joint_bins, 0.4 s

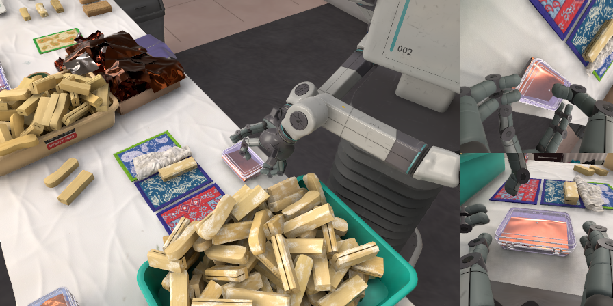R joints -50 -11 6 121 -75 -1 158, 333 -333 838, 89 -19 -41, -18 -98 8, 126, tips 0 -74 145, 12 73 147, -12 73 147. L joints 54 -5 -92 90 38 -65 -156, 387 -288 862, 17 -45 -88, 23 -84 48, 39, tips 0 29 130, 12 -28 131, -12 -28 130. Torso joints 312. Camera 986 81 1641, -55 -42 -72, -61 79 1

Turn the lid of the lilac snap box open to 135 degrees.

130 135 124 126 98 113 166 235 128 137 130 128 122 129 128 122 128 128 128 128 128 128 128 128 80 128 128 128 128 128 128 128 128 128 128
